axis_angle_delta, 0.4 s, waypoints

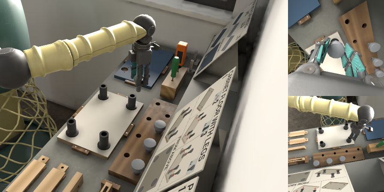R 694 265 166, 1 0 -100, 87 -49 1, 45. Camera 1275 -552 894, -43 64 -63, 79 61 9

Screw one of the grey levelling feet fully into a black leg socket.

position: -0.8 -0.1 -0.3; rotation: 0.01 0.07 1.00 7.5; gripper: 3.6
